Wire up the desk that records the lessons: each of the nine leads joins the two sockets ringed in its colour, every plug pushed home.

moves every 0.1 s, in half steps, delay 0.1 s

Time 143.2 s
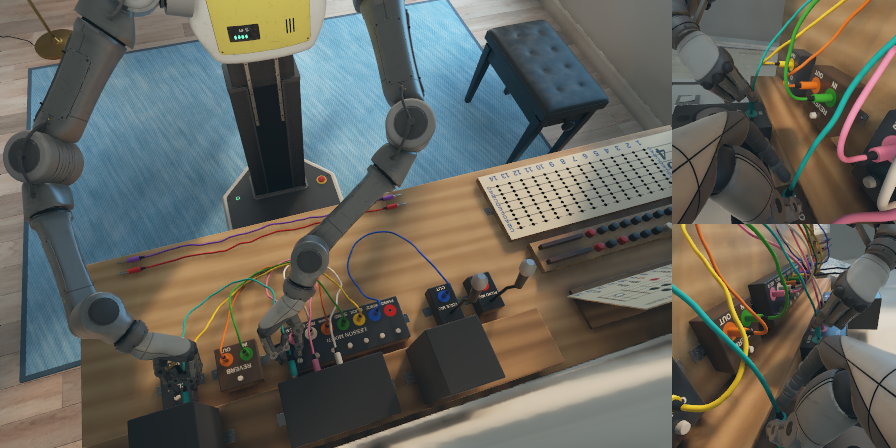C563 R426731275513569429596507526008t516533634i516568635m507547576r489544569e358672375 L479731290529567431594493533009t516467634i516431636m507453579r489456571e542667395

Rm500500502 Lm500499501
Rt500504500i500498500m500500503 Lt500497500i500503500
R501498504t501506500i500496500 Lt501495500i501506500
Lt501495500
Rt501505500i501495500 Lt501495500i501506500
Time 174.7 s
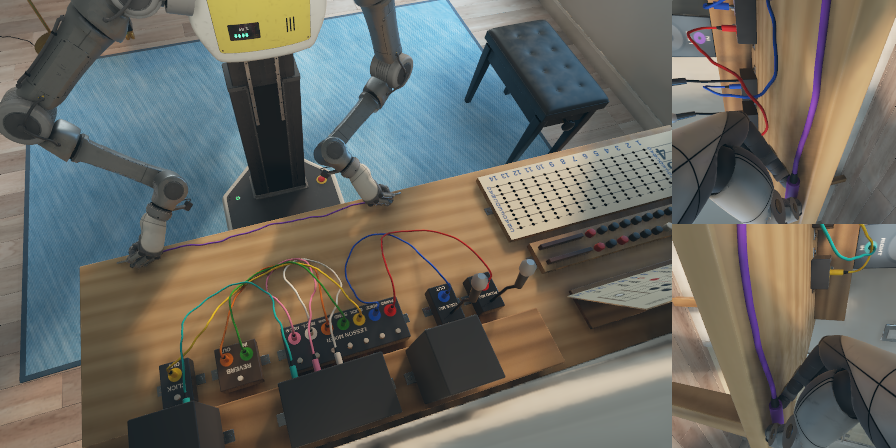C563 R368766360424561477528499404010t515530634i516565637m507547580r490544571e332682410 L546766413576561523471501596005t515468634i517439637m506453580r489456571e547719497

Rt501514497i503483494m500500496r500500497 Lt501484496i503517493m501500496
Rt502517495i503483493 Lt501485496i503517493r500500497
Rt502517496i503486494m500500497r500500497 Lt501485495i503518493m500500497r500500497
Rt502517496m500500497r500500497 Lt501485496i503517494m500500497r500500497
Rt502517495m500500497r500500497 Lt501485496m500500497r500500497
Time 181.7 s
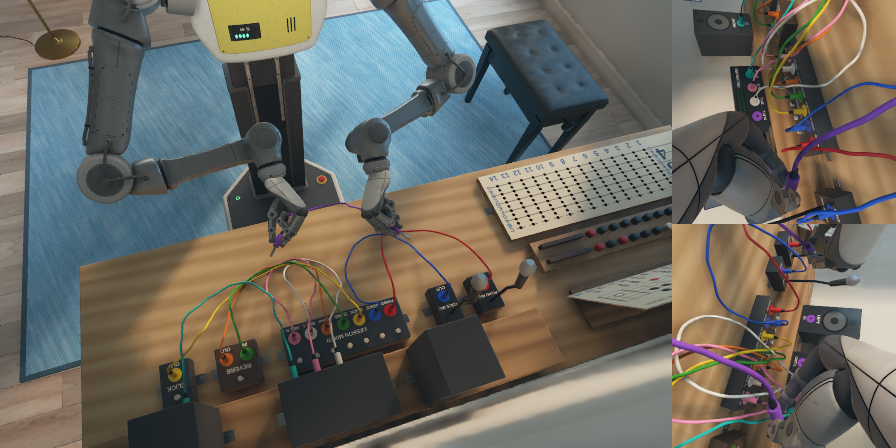C563 R474721354470560426594505466003t516534634i518558636m507548568r489547560e383684372 L542725364565561455560495580000t517460635i517436636m507451567r489453560e584696469

R583476468502466500500t501520493i503481492 L502460475500534502500t502481493
R581490445502470500500t501519494e532446461 L502468473500530502500t502481493
R578498432502472500500t501519494e528444462 L505480460502528501500t502481493
R572502425502472500500t501519494e525448469 L510490440502528500500t502481493
R564504416502474500500t501520493e522452472 L518496422502526500500t502481493
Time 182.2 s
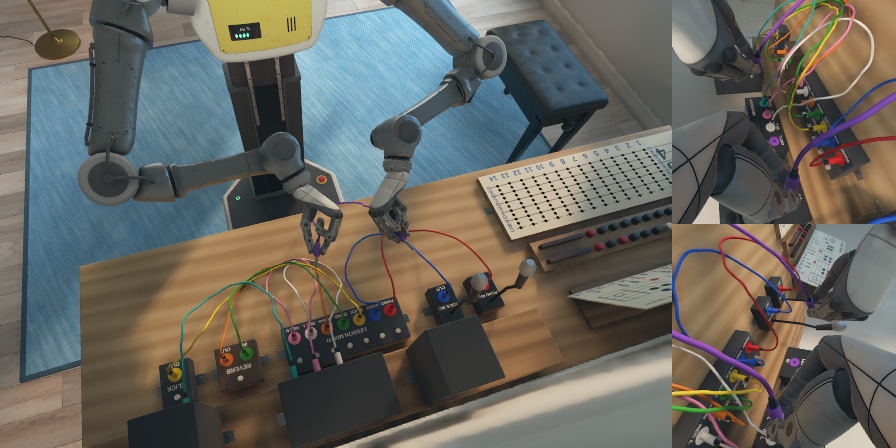C563 R497715344492561421600507495003t516534634i518558636m507548568r489547560e393673363 L543715354549562439580494559000t517460635i517436636m507451567r489453560e596680463

R554504411502474500500t501520493e519452475 L523502410502526500500t502481493
R542514403501474498500t501520493e514460480 L526514405502526501500t502481493
R530526402501474498500t501519494e511470487 L529526407500526502500t502481493
R518542411502474500500t501519494e515488494 L527542417500524502500t502481493
R510552432502480500500t501519494e517504502 L521550435500520500500t501481493
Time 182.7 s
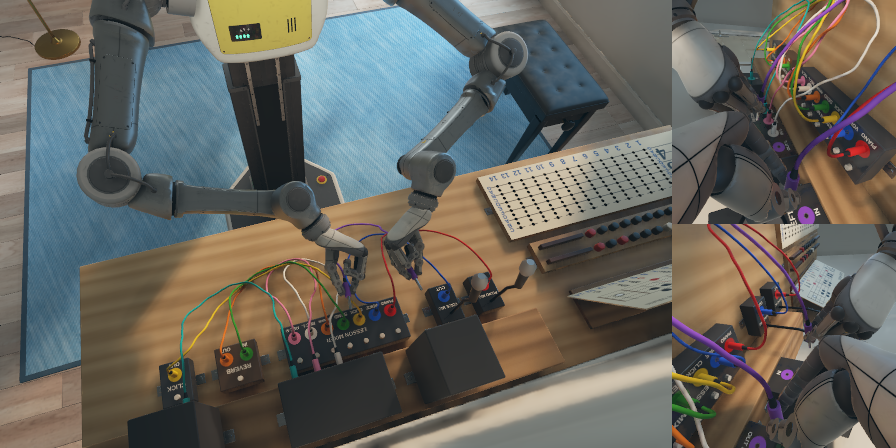C563 R512718320510561422598508518003t516535634i518558636m507548568r489547560e398663357 L549717330534563430592493538000t517460635i517436636m507451567r489453560e598667447

R503550462501488498500t501519494e514520507 L510550467t501481493
R497540488t501519493 L502540493t501481493
R494522501500500500500t501518494i503482493 L495522505t501482494
Rt500513496i502487495 Lt500488496i502513495
Rt500509498i502491497 Lt500492498i502510497
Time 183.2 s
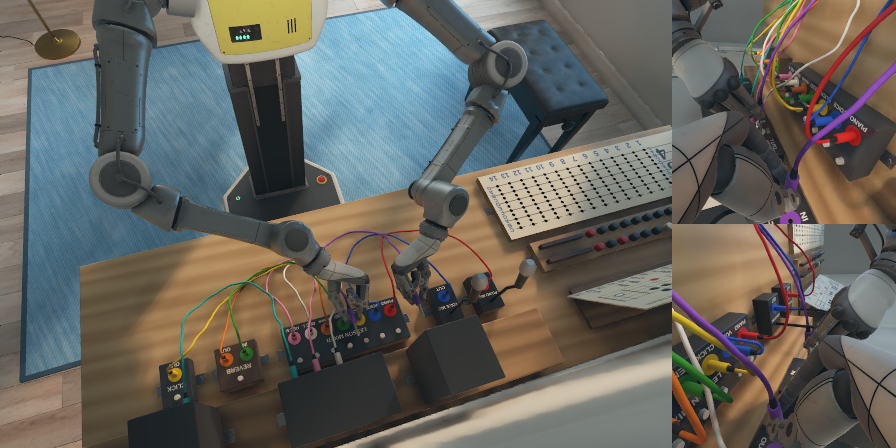C563 R515728311518562424596507528003t516534634i518558636m507548568r489547560e401667359 L551727322527563428595493530000t517460635i517437636m507451567r489453560e595667440

Rt500509498 Lt500491498
Rt500509498 L498502500t500491497
Rt500510497i501491497 Lt500490497i501509497
R494502501t500510497 L497500503t501490497
Rt500510497 L495498503t500490497
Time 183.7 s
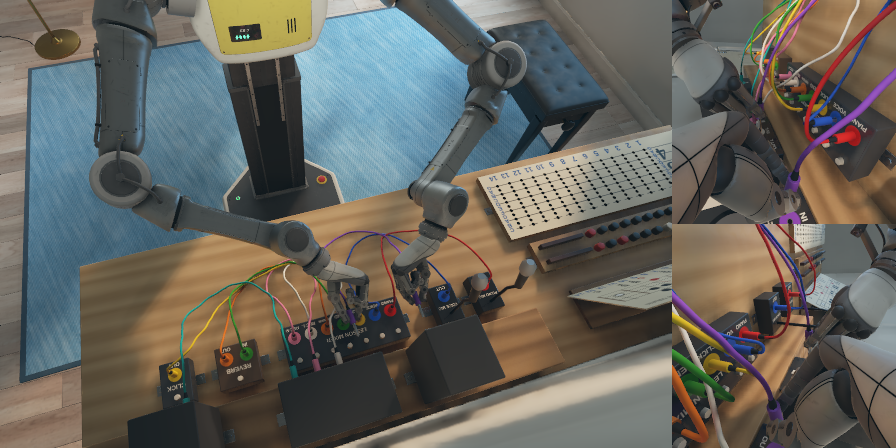C563 R515728311517562424596507528004t516534634i518559636m507548568r489547560e401667359 L551728321527564428595493530001t516462635i517437636m507451567r489453560e595667440

Rt500509498 Lt500490497
Rt500509498 Lt501490497
Rt500510498 Lt501490497
Rt500510497 L498502500t501490497
R502504489500502500500t500510497 L502504489502500501500t501490497
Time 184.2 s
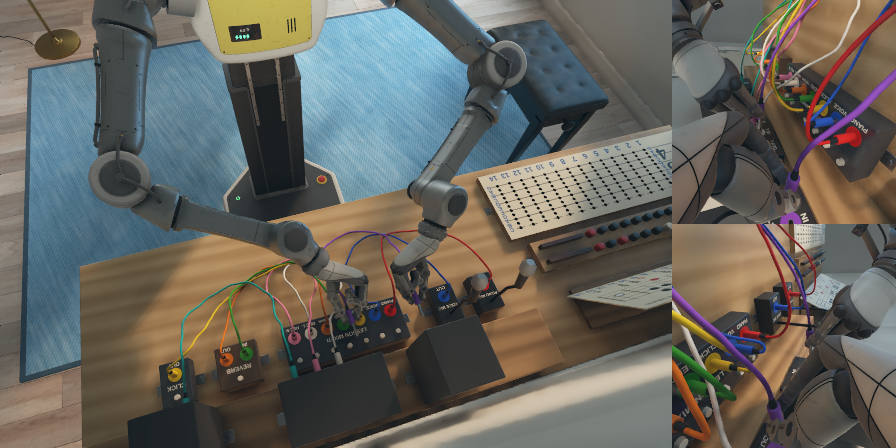C563 R514728311517562424596507528004t516534634i518559636m507548568r489547560e401668359 L551727322527564428595493530001t516462635i517436636m507451567r489453560e595667440

R506508472502504500500t500510497 L506510474504498501500t501490497
R509512459504506499500t500509498 L510514458506498501500t501490497i502510497
R511512454504508501500t500509498 L511516452507498502500t501490497
R509508459504506501500t500510498 L510510458t501488496i502512496
R506504472t501511497i502489497 L506504474t501486495i502514495
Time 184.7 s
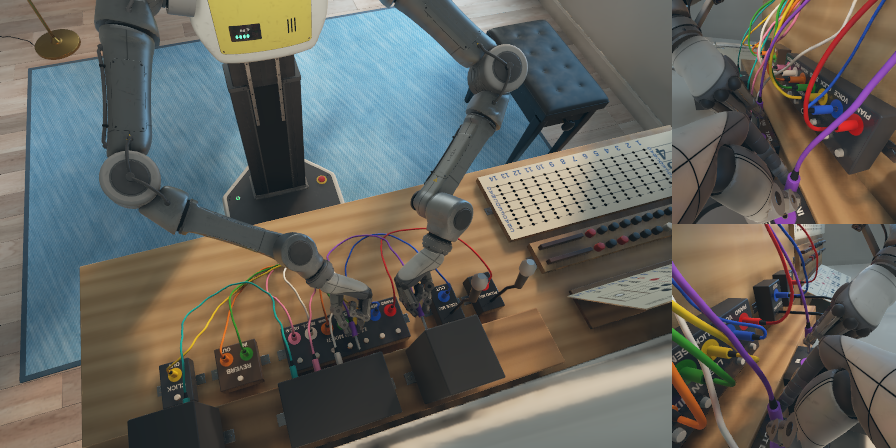C563 R516730303514564424597507524004t516534634i518559636m507548568r489547560e407667359 L553730314527567431595493531001t517461635i518436636m507451567r489453560e592663431

R504500483t501512496i502489496 L504498485t501486496
R503498487t500509497i501490496 L503496487t500491498i501510497
R502500491t500509497 L500498490t500491498
Rt500509498 Lt501490497
Rt500510497 Lt501490497
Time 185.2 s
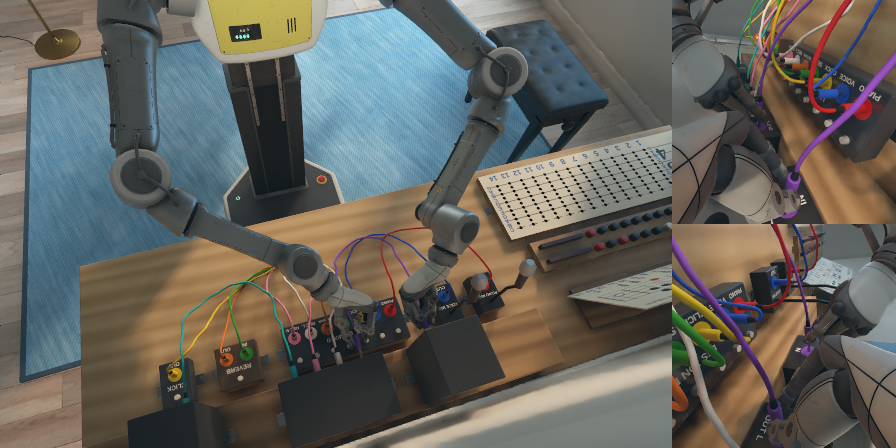C563 R518731297513565425597507523004t516534634i517559636m507548568r489547560e411666359 L555730308527567431595494531001t516462635i517437636m507451567r489453560e590660426

Rt500510497
Rt500510497
Rt500510497
Rt500510497
Rt500510497 L495500503
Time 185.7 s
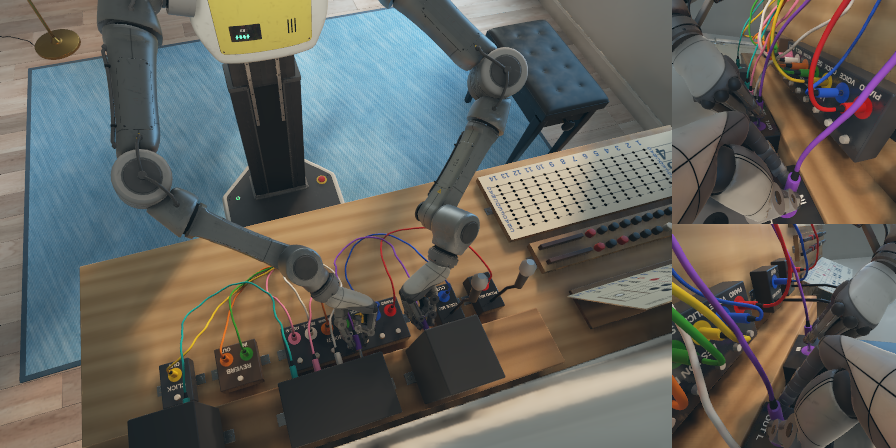C563 R518731297513565425597507523004t516534634i517559636m507548568r489547560e411666359 L555731308527567431595493531001t516461635i517436636m507451567r489453560e590660426

Rt500510498
Rt500510498
Rt500510497
Rt500510497
R498500499t500509497 L498502500
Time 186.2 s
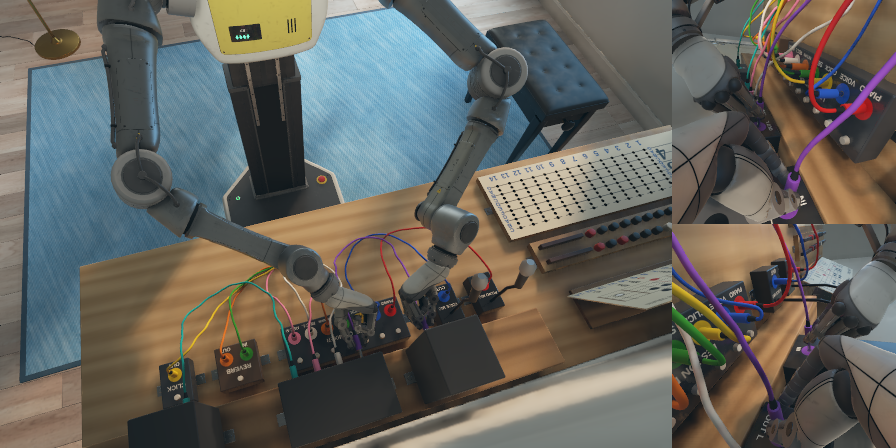C563 R518731297513565425597507523004t516534634i517559636m507548568r489547560e411666359 L555730308527567431595493531001t516461635i517436636m507451567r489453560e590660426

R499500494t500509498 L501502494t501491497
R501500487t500509498 L501500487
R503502485t500509498i501491498 L501498485
R503500485t500510497m500500501 L503500487t501490497m500500501
R501500485t501512497i502489496 L503500487t501489497i502511496
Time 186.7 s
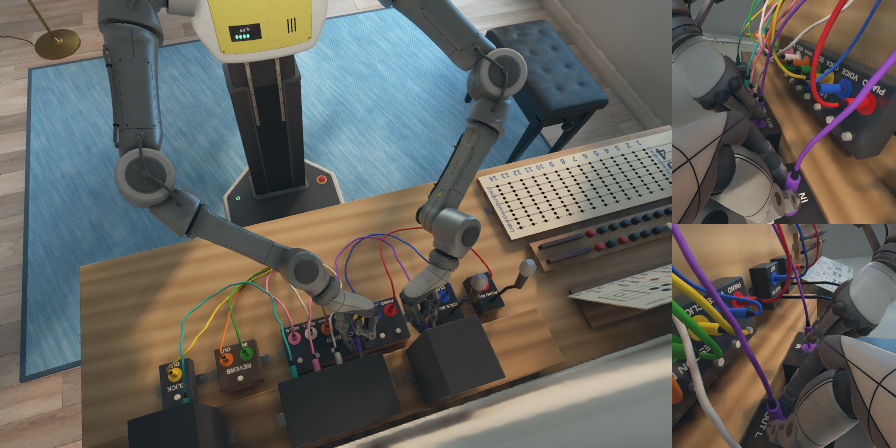C563 R518731295513565425597507523004t516534634i517559636m507548568r489547560e413666359 L556730306527567431595493531001t516462635i517437636m507451567r489453560e589659423

R501502487t500513496i502487495 L502502491t501487496i502513495
R499502496t501514496i503485494m500500499 L500502498t501485495i502514495
Rt501510498i502490497m500500499 L499502502t501490497i502509497
R496500501t500502500i500498500m500500499 Lt500498500i500502500
Rt500499500i499500500m500500501 Lt500501500i500499500
